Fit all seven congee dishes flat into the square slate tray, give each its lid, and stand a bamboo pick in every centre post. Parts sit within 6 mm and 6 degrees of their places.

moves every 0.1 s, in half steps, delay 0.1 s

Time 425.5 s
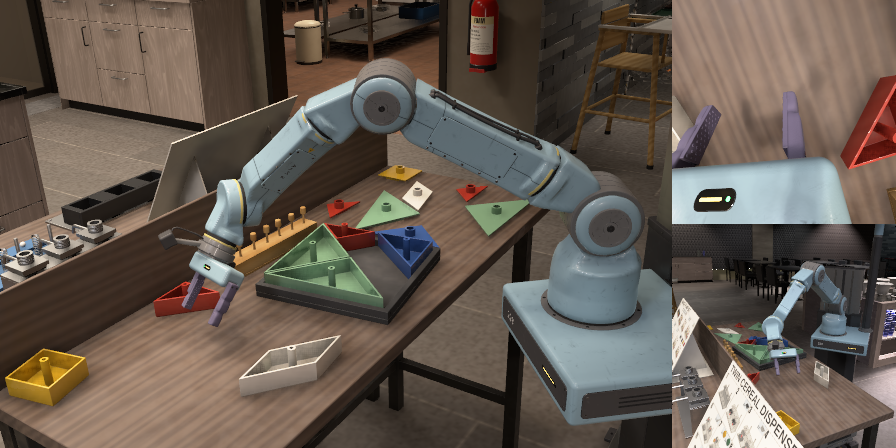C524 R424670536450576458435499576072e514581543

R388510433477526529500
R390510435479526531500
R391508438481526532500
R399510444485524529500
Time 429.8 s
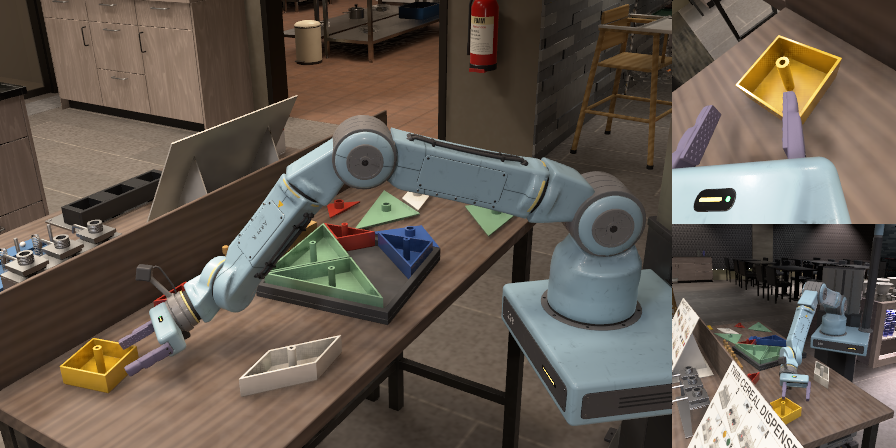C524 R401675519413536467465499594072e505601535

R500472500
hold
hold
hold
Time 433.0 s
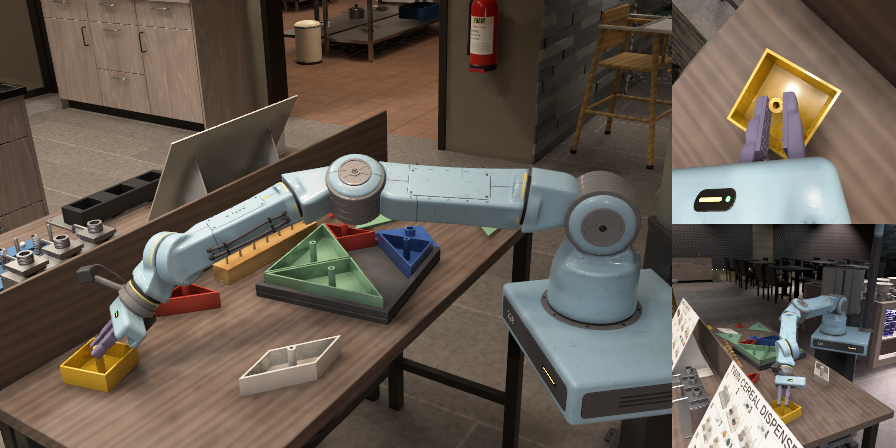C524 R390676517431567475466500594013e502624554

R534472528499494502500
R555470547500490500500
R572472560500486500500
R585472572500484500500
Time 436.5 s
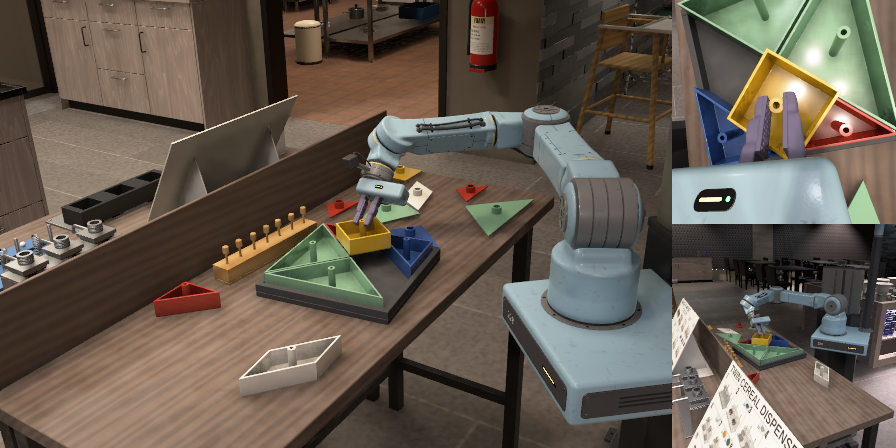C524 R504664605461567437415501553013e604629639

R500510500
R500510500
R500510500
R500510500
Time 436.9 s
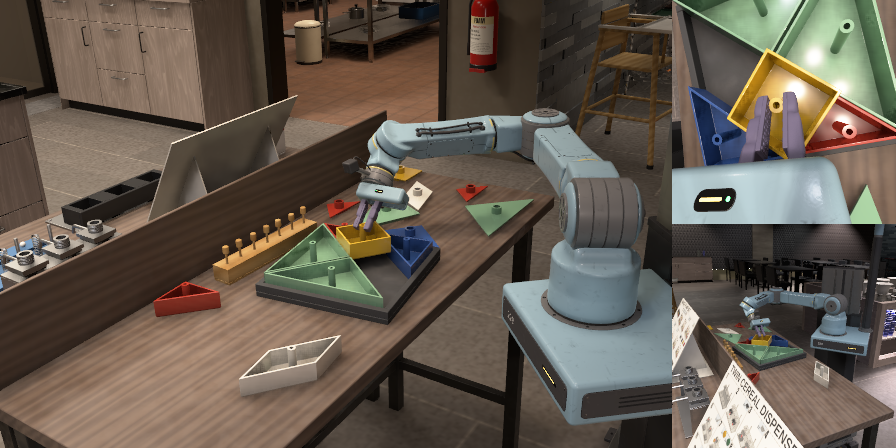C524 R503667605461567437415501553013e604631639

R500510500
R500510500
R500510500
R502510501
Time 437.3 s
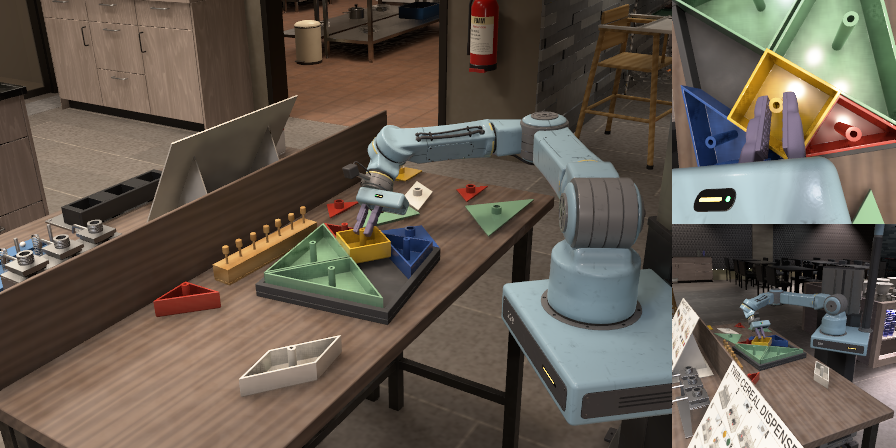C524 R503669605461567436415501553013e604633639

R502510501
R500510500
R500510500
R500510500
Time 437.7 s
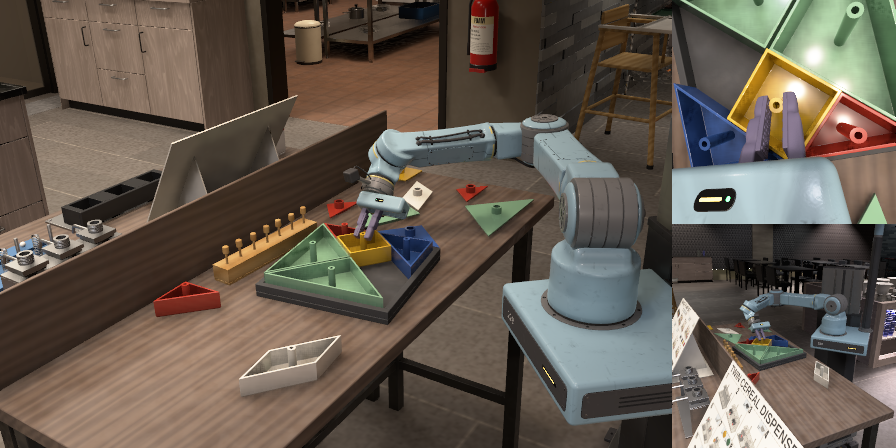C524 R504672605461567437415501553013e604634639

R499506502
R499502502
hold
hold
R500502500500500500537
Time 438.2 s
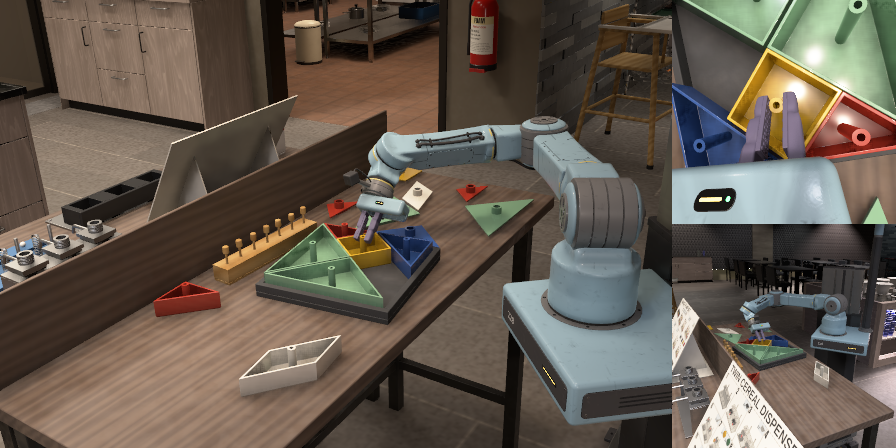C524 R504673605461567436415501552013e604635639

R498500501
R498498501
hold
R500496500
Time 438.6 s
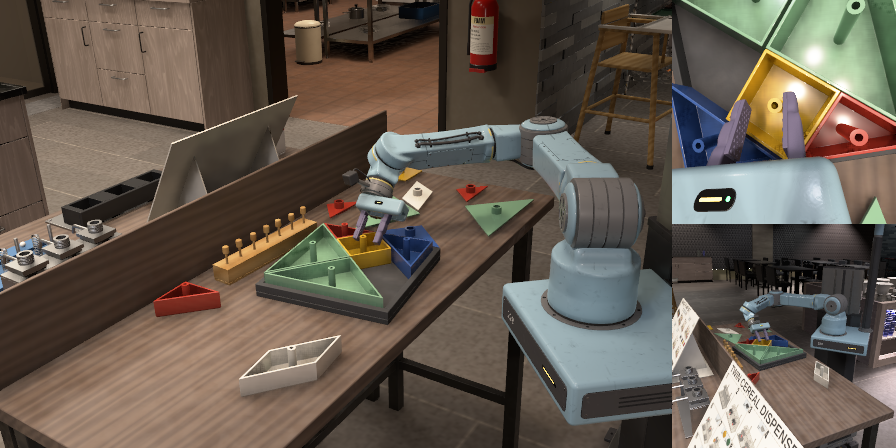C524 R503673606461567436415501552043e604635639

R498490501
R498470501e498484501
R498452493500498500500e494474500
R491452460507486496500
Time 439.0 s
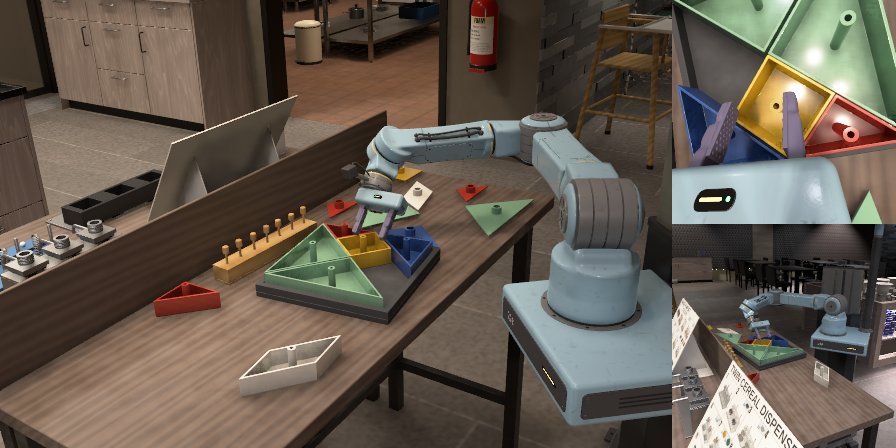C524 R503668606462567436415501552050e603633639

R480464424515472492500
R471484396521464491500
R470496387523462492500
R468504385523460494500e382458468
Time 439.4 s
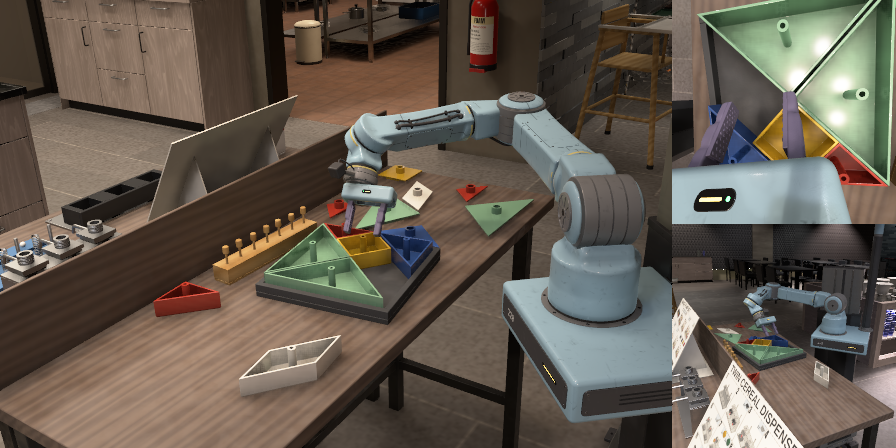C524 R498662588479576439406501533050e590621638

R468506387524458496500e380466460
R469508389523460498500e383468452
R467510389525460499500e380468441
R467514389525460501500
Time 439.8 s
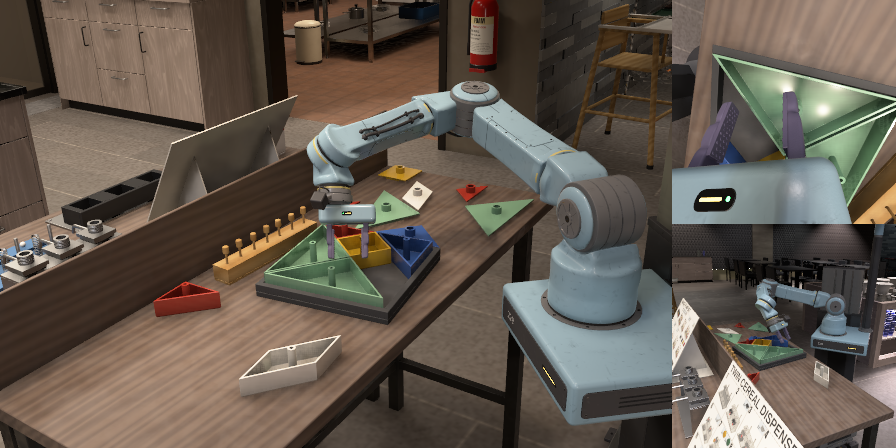C524 R490663563499587450400500502050e564612630

R465514390524460505500
R465514390523460507500
R463516388523460507500e395486401
R465518390523460509500e403496395
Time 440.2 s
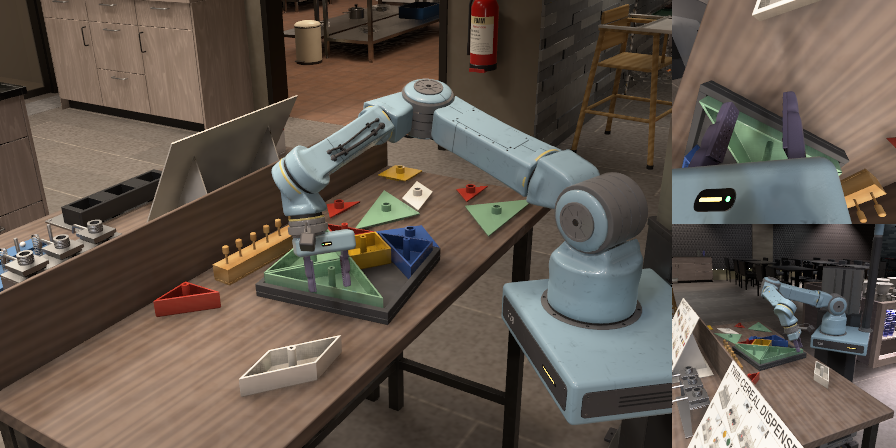C524 R482667539510595469404500471050e538606612

R462518391522460510500e411498389
R466516401520464512500e426500394
R469516412517468513500e442502404
R477514433512476510500e460506428
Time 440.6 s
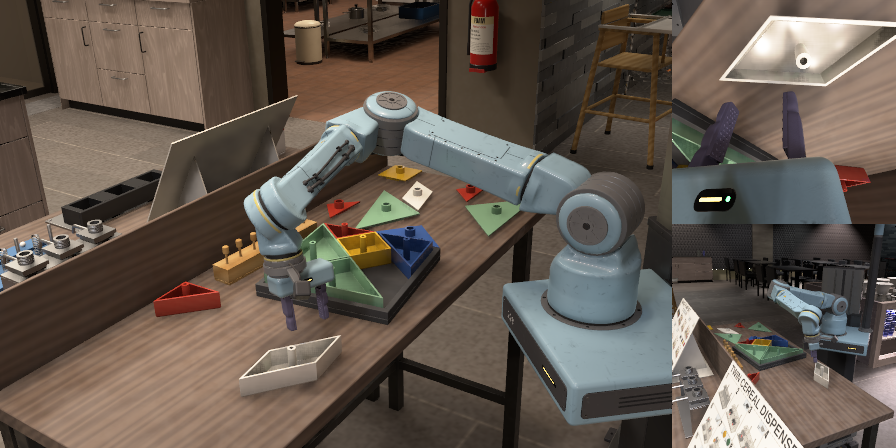C524 R473671516509599487417501445050e518606589

R486512454507484506500
R493506479503492503500
R497502495
hold
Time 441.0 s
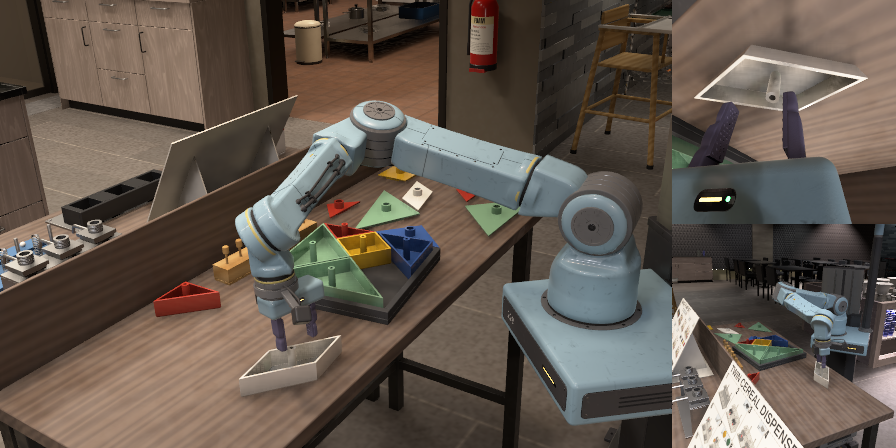C524 R470673508506600494423501436050e512607577

R500500500
hold
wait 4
R503516503500500500460
R507530504500500500460
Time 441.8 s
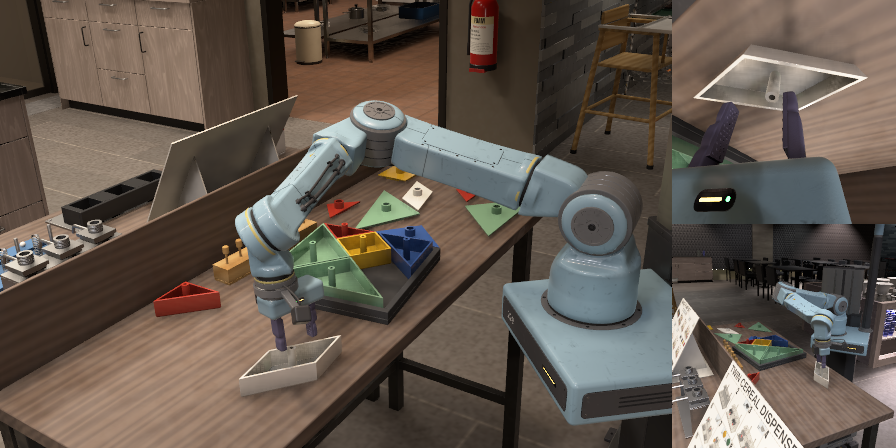C524 R470673508506600493423500436050e512607577

R505524504500500500460
R503508503500500500461
hold
R500498500
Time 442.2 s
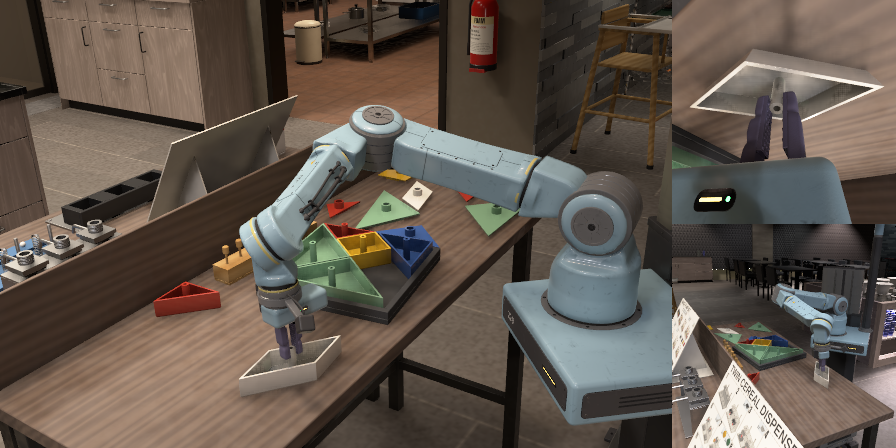C524 R472677509506600493423500436012e512609578

hold
R500492500
R503474505500498500500
R509454513500496500500e515472515
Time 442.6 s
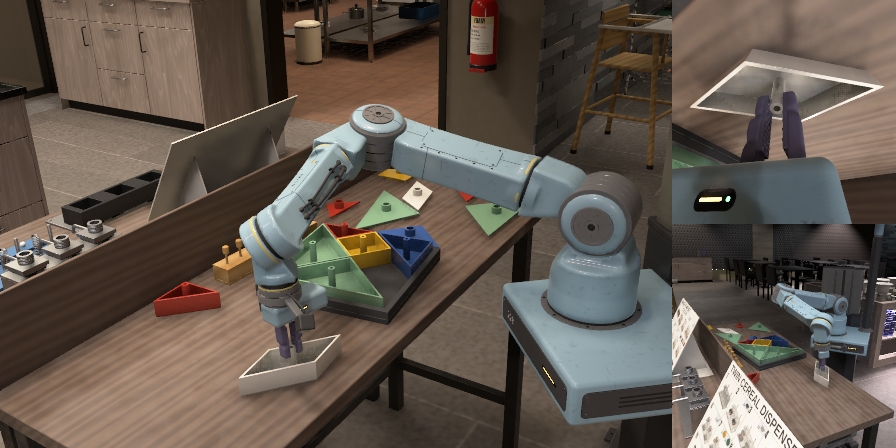C524 R472676509506600493423501436012e512609578

R526448539500486500500e528472541
R545454567500476500500e543472566
R558462587500470500500e557478583
R562470595500466500500e566486590
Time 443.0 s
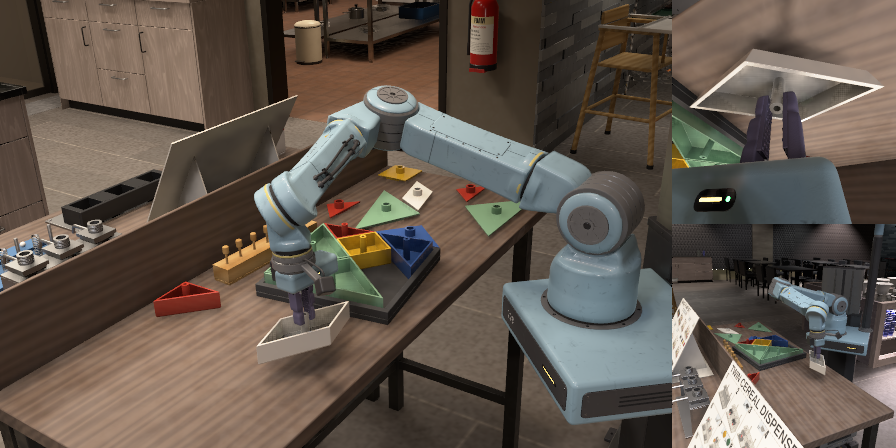C524 R479665519506600494432500427012e518603587

R566476598500466500500e571490587
R567480600500464500500e579498589
R568486598501464498500e580508583
R568490598501464498500e586510579
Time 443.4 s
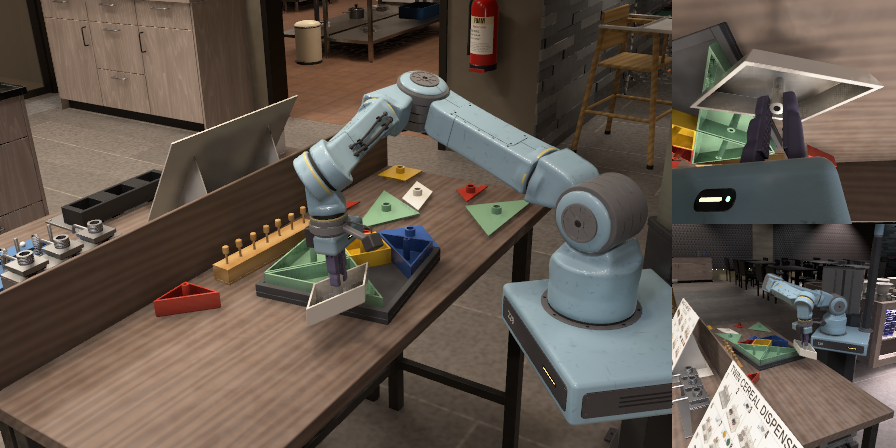C524 R494661540508600496454500411012e534601606

R567492600500464500500e593516576
R566498598500466500500e594524571
R559506592500468500500e589528559
R551512577501472498500e576532547
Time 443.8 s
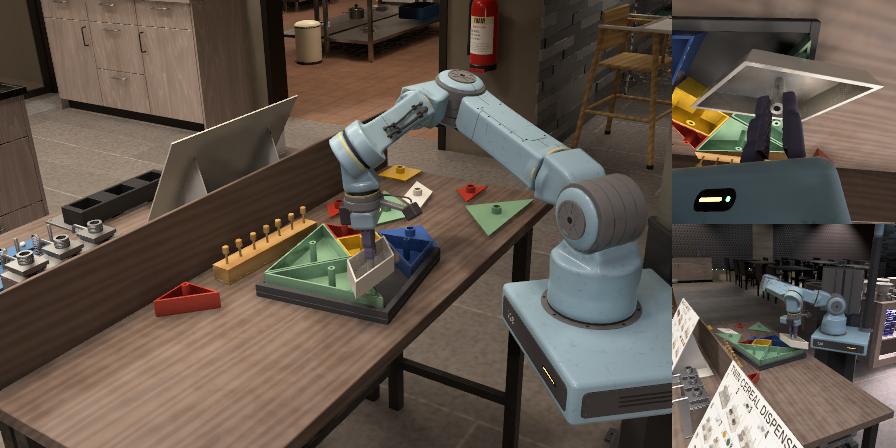C524 R509660562508600498479500402012e554605623

R537520554501482498500
R522524531500488500500
R509514513
R503504505
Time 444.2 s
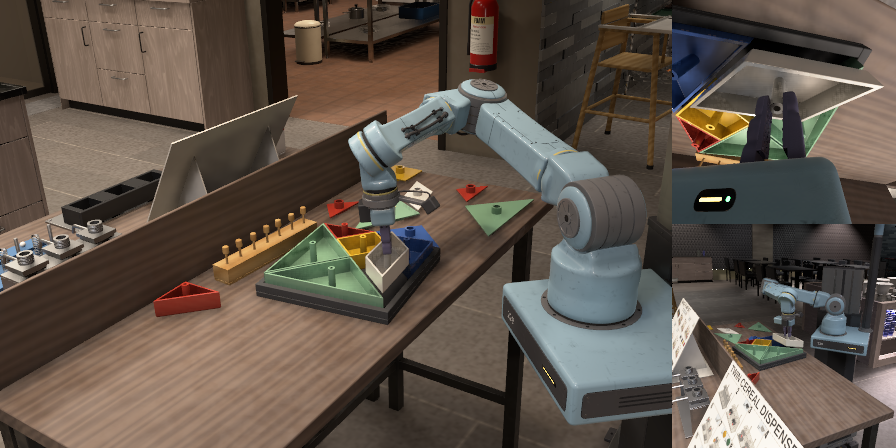C524 R516664572509600499492500400012e567612631

hold
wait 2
R498500499
R498504499501500498500
R500508500
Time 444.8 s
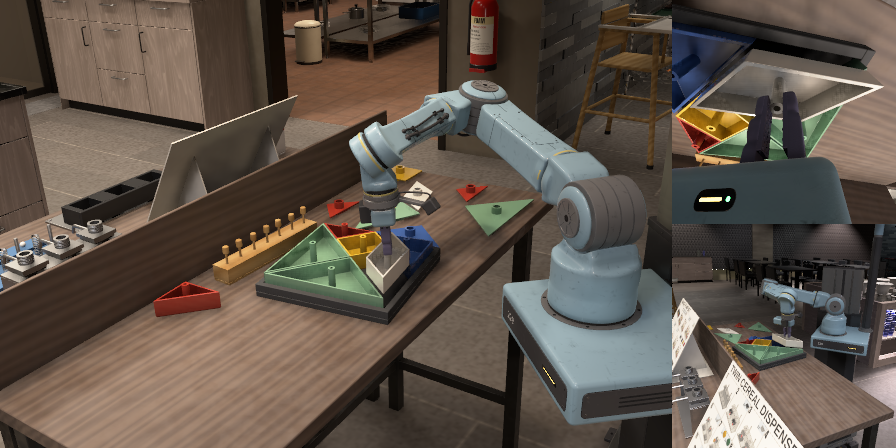C524 R516664572509600499492500400012e568612631

R500508500
R500510500
R500510500
R500510500
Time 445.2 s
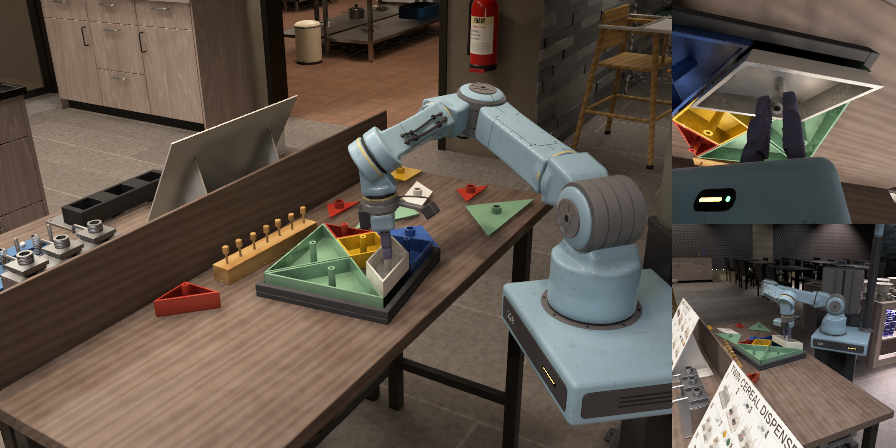C524 R516667572510600499492500400012e567614631

R500510500
R500510500
R500510500
R500510500
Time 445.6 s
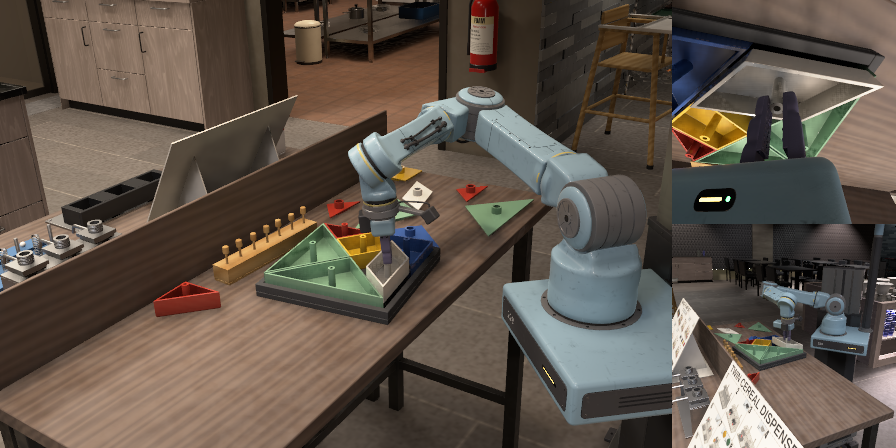C524 R516669572510600499492500400012e567616631

R500510500e498516501
R500510500
R501510498
R501508496
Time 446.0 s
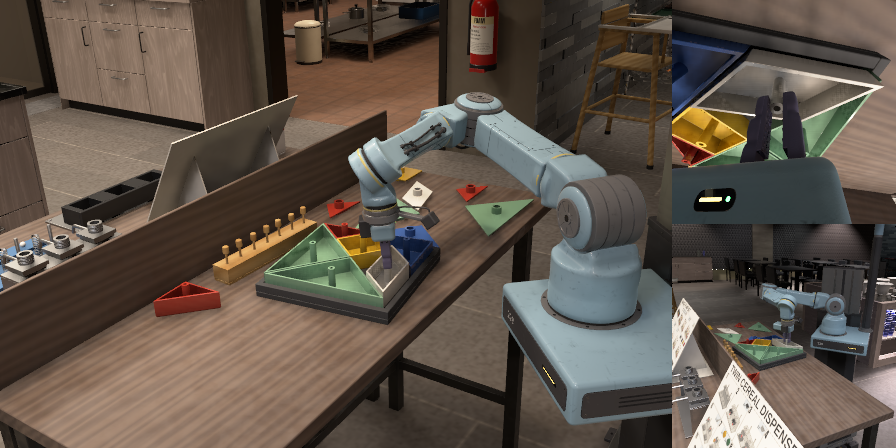C524 R516672572510600499492500400012e567619632

R501508496
R501508498
R500508500
hold
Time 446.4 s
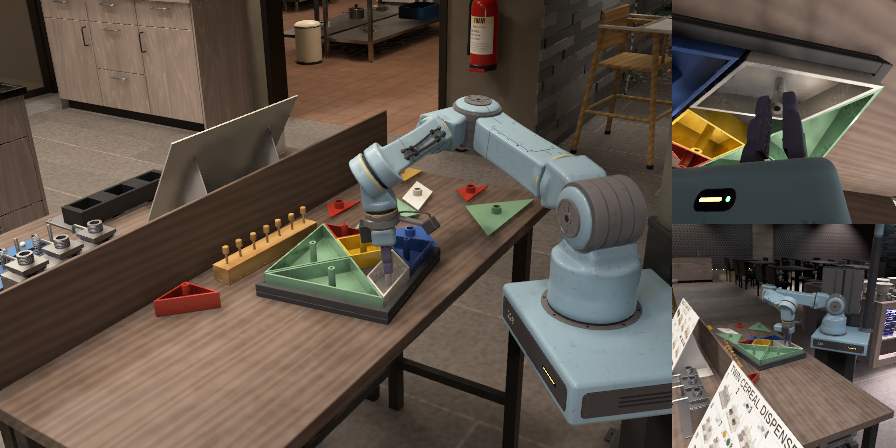C524 R516674571510600499492500400012e566620632

hold
R500500500500500500538
R500498500
R498498499
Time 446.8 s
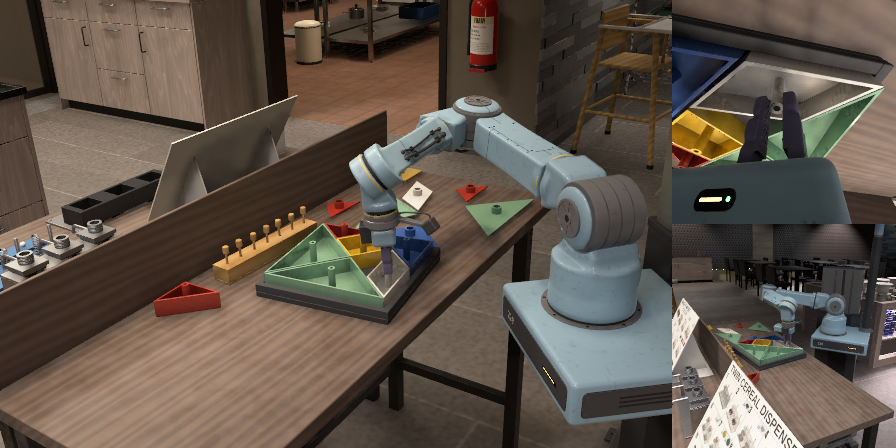C524 R516674571510600499492500400019e566621632

R499496498
R501496498
R501492498
R496472499
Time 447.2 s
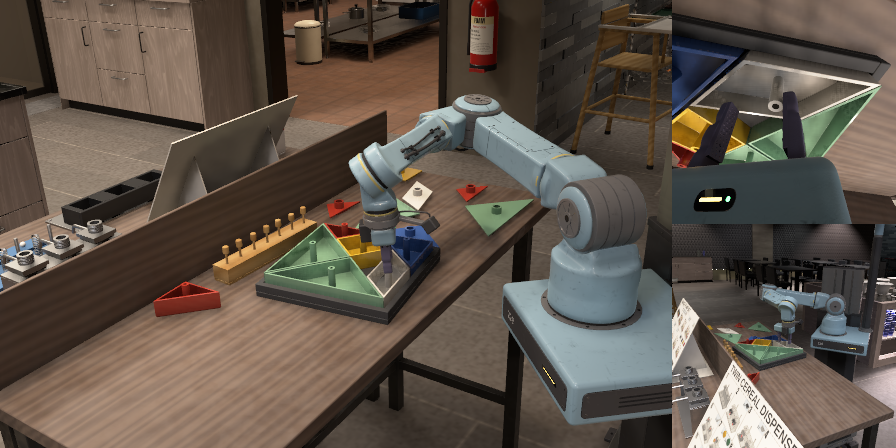C524 R516673571510600499492500400051e566620631

R486456498499500502500e496466493
R449466496501502504500e471484485
R409484493500504508500e441504473
R385496488501504511500e428516467
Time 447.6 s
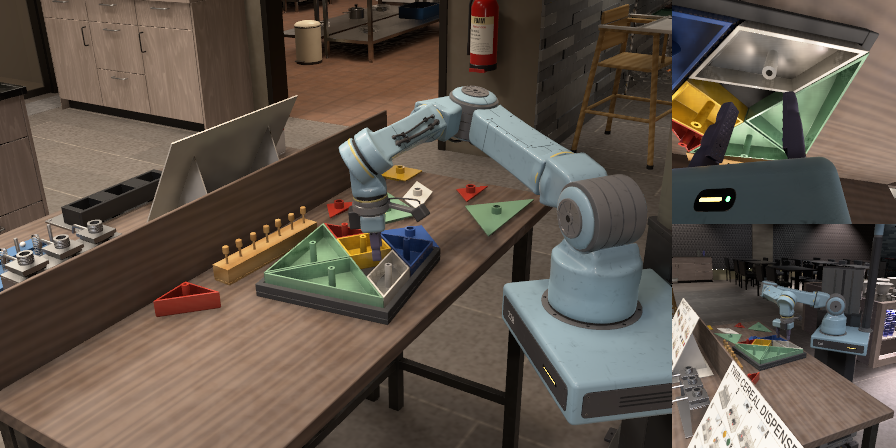C524 R508666571507600499491500400051e563615629

R376502490501504511500e424520462
R376506490501504511500e425526458
R376508490501504513500e423530451
R374508489502504513500e426534448
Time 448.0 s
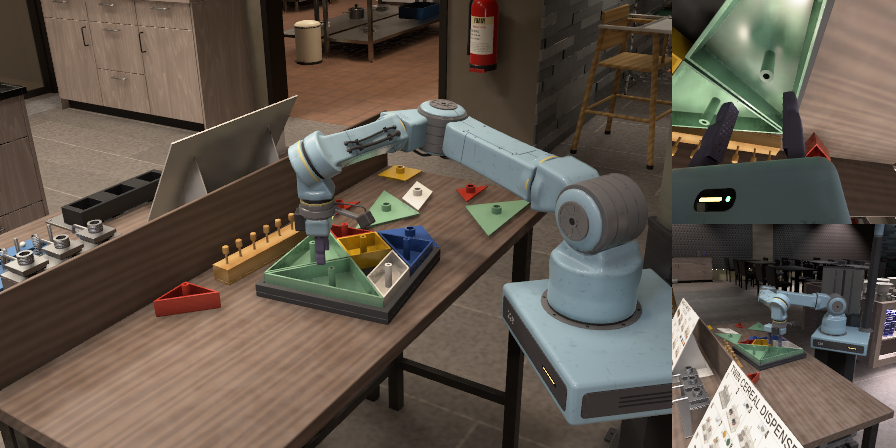C524 R481666569500600500488500401051e546619621

R374510489502504513500e427530442
R374510489502504513500e429532436
R376510490502504513500e430532430
R374512491501504513500e433530423
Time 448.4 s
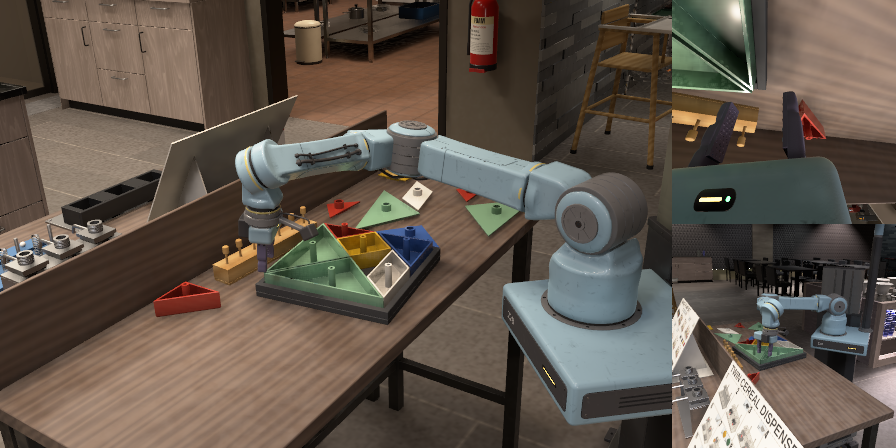C524 R454668567491600502486500401051e530625609

R376514490501506513500e432528412
R384512490503506511500e439524408
R398510492503504511500
R424514495502502509500
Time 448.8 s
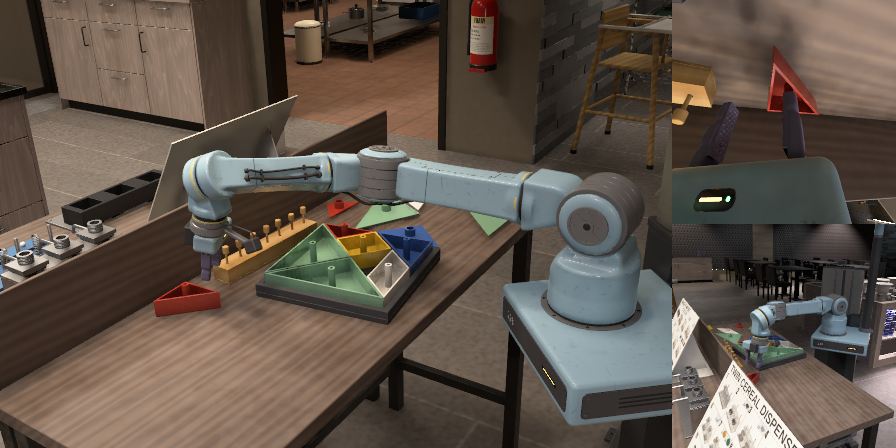C524 R428670565484599503482500402051e515631590

R451514496502502507500
R475504499
R492502500
hold
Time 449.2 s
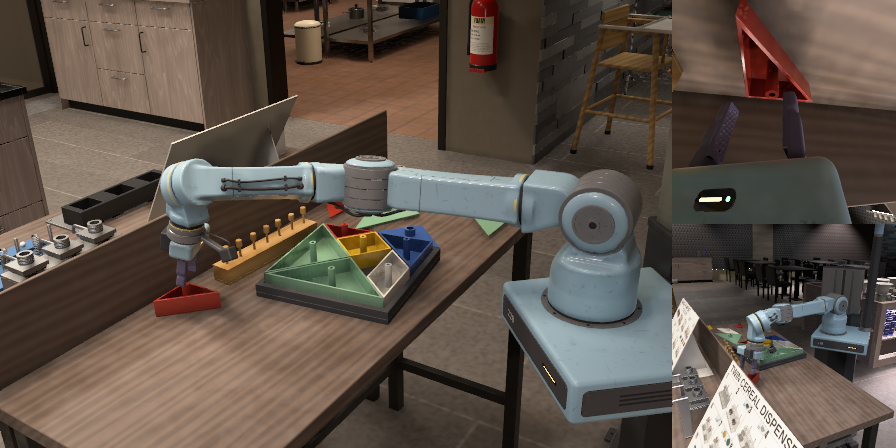C524 R419672565480598504481500402051e508631578

hold
R500516506500500500460
R502530509500500500460
R500526506500500500460
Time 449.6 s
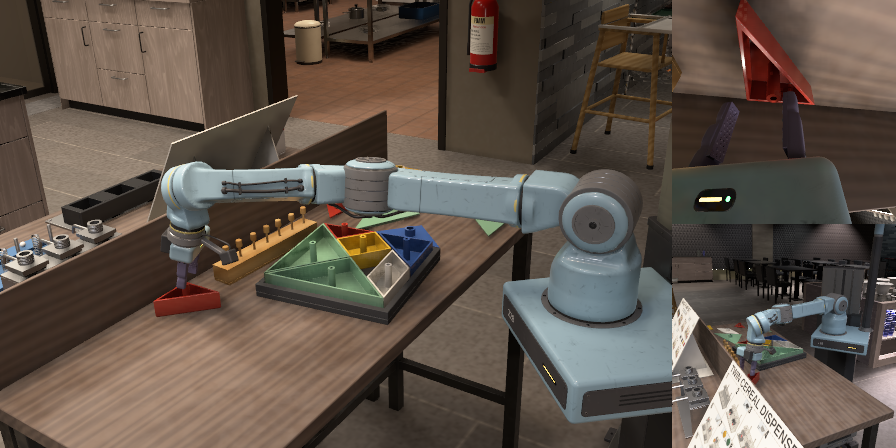C524 R419675566480598504482500402047e508632578

R499508502500500500460
R499500502500500500471
hold
R500498500
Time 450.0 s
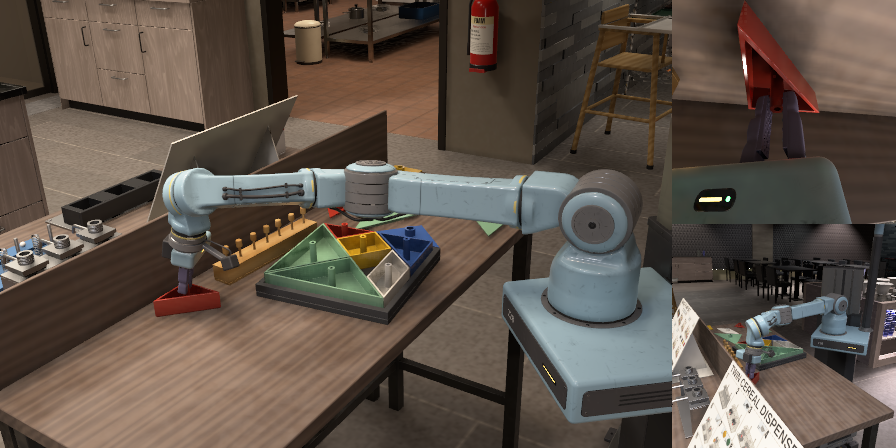C524 R419677566480598504482500402013e509634578

R502492499
R508472500500498500500
R517454505500494500500
R540450512500488500500e524484553
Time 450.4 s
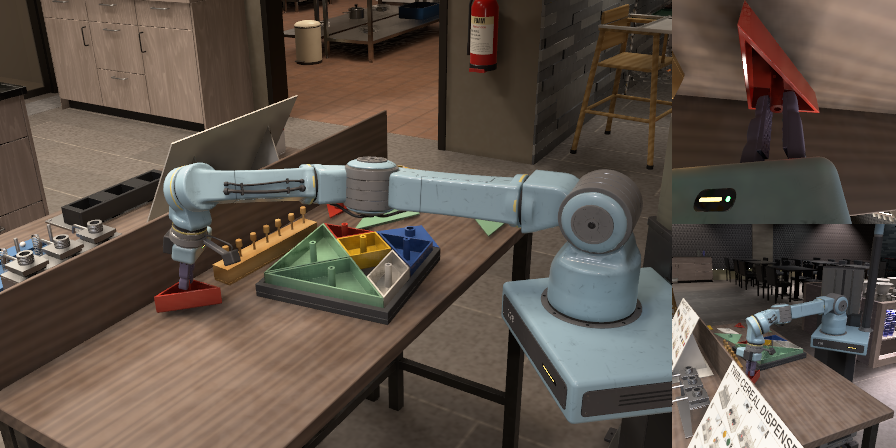C524 R420673566480598504483500401012e509633579

R566458517500482500500e542494580
R585460522500476500500
R601462525498470499500
R611470526499468498500e578494597
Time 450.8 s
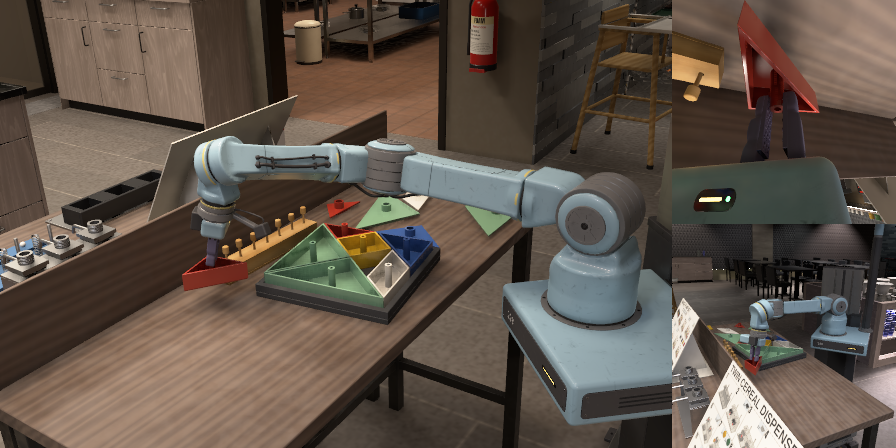C524 R435663570479598501498501400012e518629595

R616474529501466498500e582498590
R619476528500466500500e585498582
R623478529498464499500e592500578
R623482529499464498500e594504571
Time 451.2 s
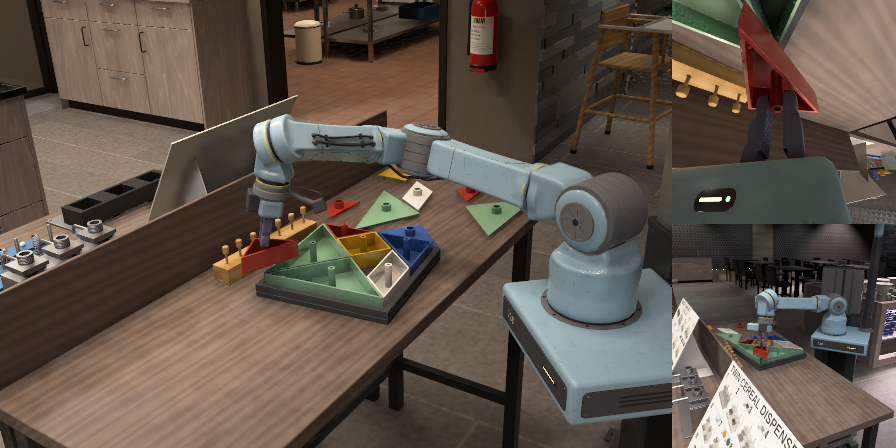C524 R461658575479598496523501403012e537628615

R621488528501466498500e591506559
R625492529501464498500e600512558
R623496529499464498500e602518552
R615506527498466499500e602524544
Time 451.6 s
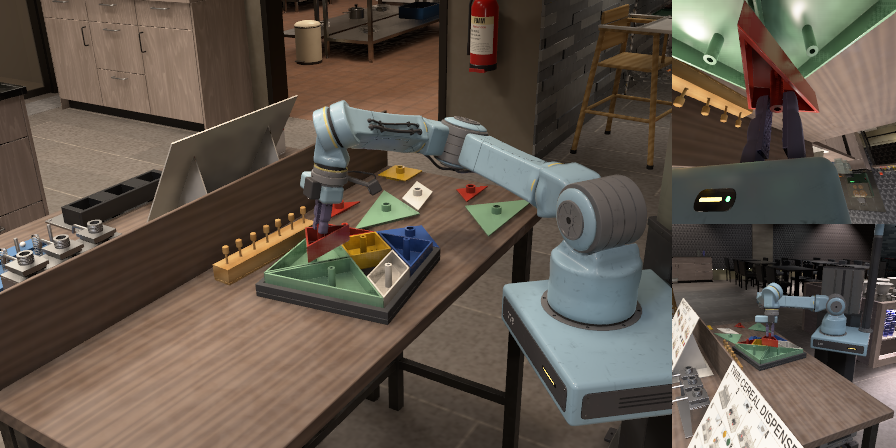C524 R488655581482598490548500412012e558630629

R603522525500470500500e593534533
R580532519501476498500e569540520
R541538510e537544509
R513534504500496500500
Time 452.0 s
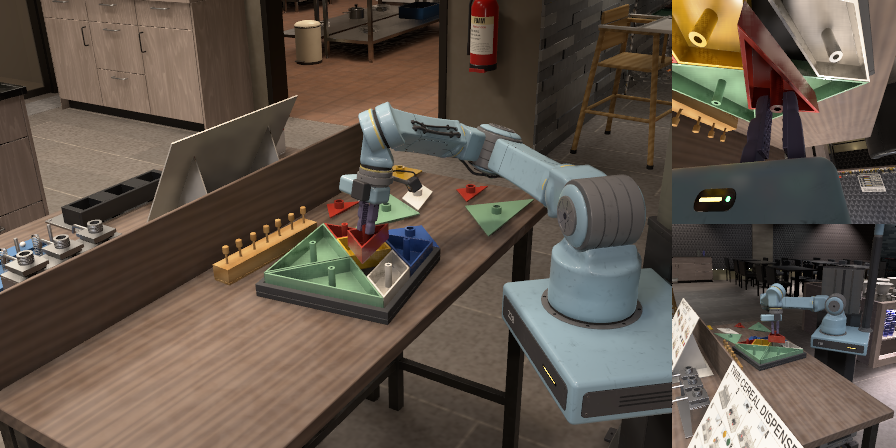C524 R508660585484598487564500423012e577637636

R502518501
hold
hold
R500498500
R500500500
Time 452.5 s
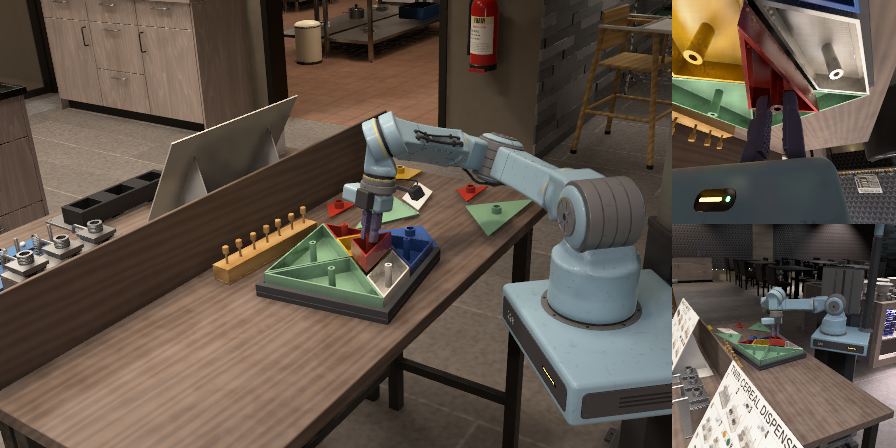C524 R509664585484598487565500424012e579642636

R500502500
R500506500501500498500
R500510500
R500510500
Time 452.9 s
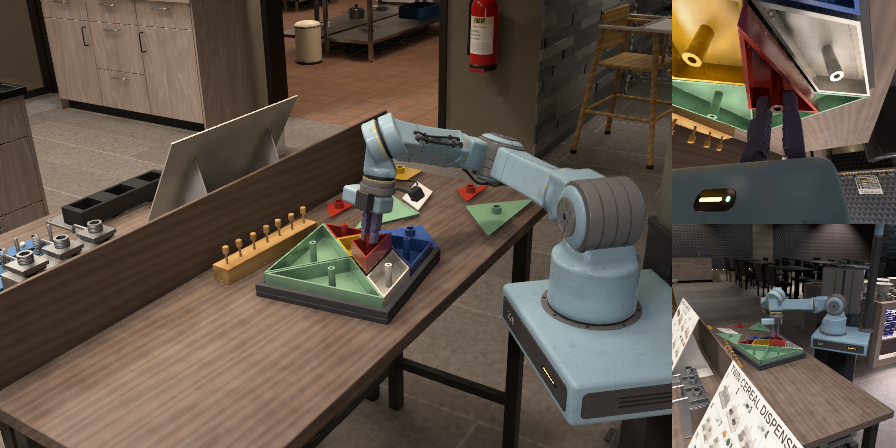C524 R509665585485598487565500424012e579642636

R500510500
R500510500
R500510500
R500510500
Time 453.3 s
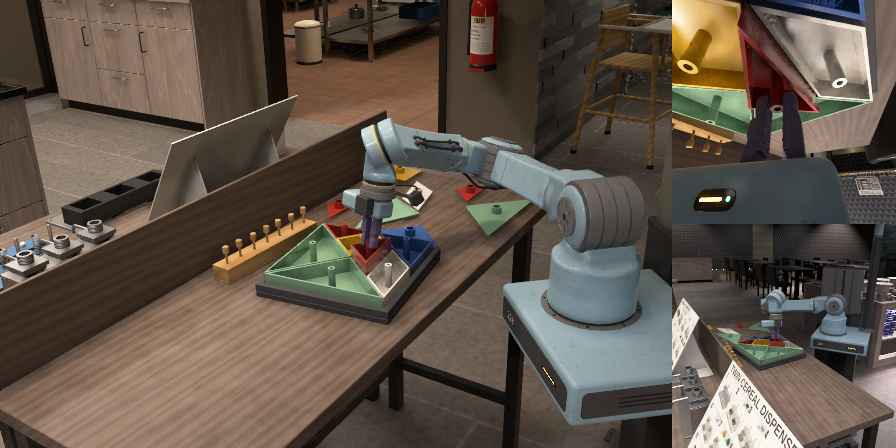C524 R509667585485598487565500424012e579644635

R500512500
R500510500
R500510500
R500510500
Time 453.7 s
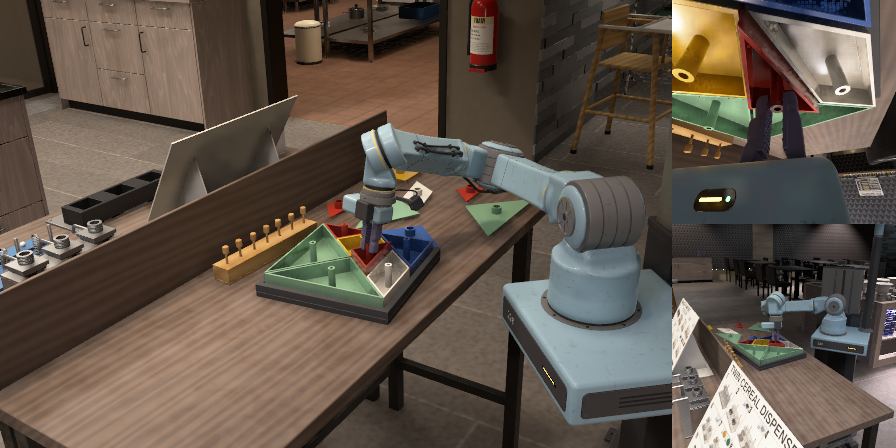C524 R509670585485598487565500424012e579646635

R500510500
R501510498
R501510498
R499510498e499516498
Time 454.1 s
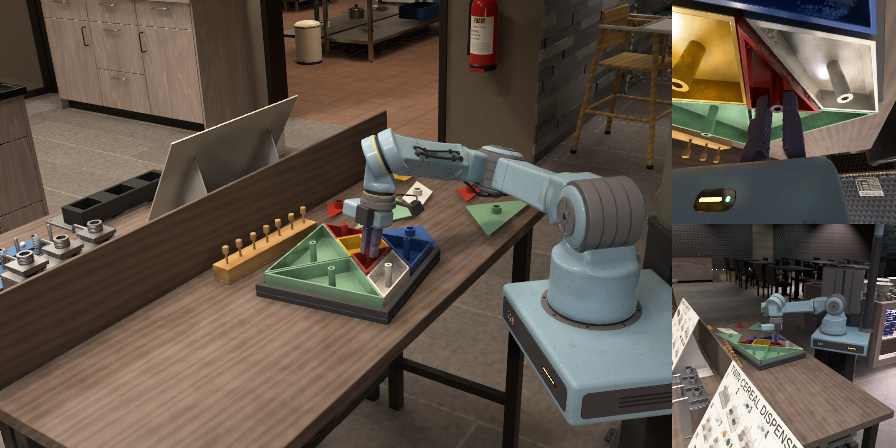C524 R509672585485598487565500424012e579648635

R499508498
R501506498
hold
hold
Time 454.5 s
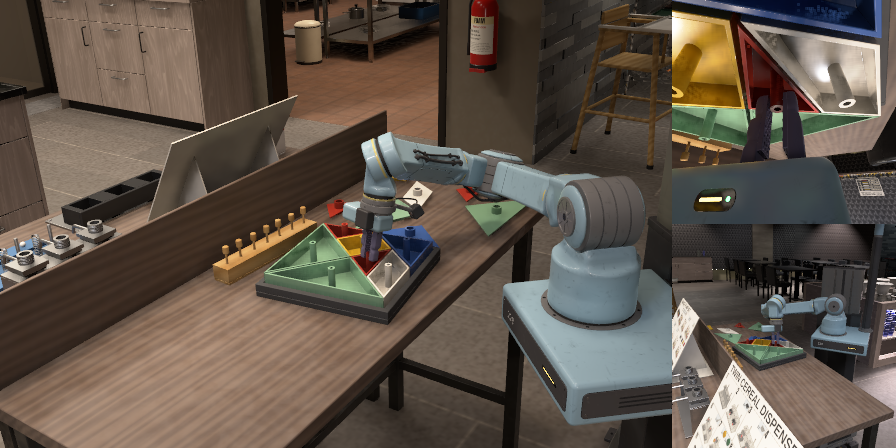C524 R509674585485598487565500424012e579651634

R500500500500500500525
hold
R500498500
R501496498
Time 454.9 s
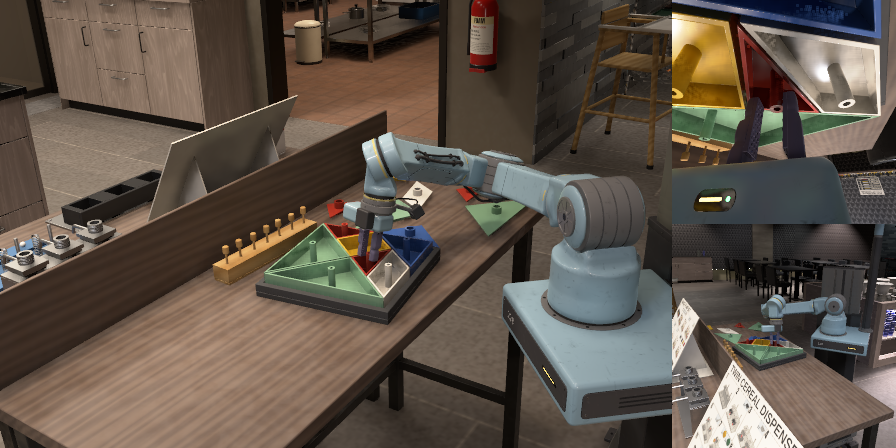C524 R509674585485598487565500424028e579651634

R501494498
R501492498
R501480498
R500468500
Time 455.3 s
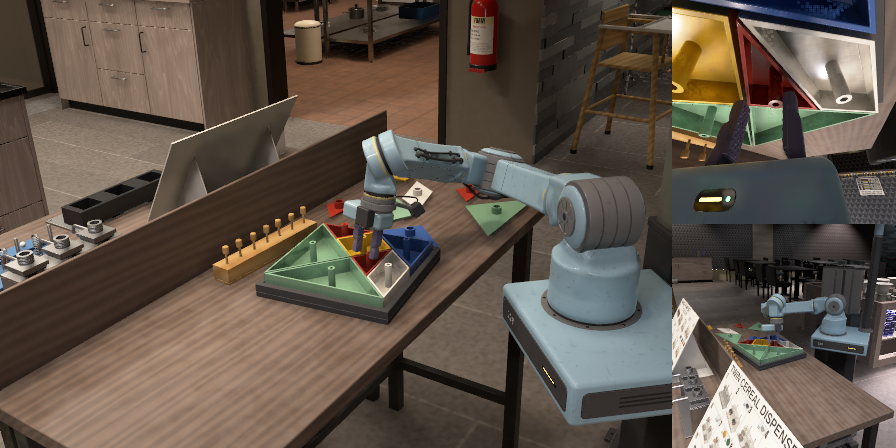C524 R509672584485598487565500424037e579650635

R500466500
R500472500e496478501
R500484500
hold
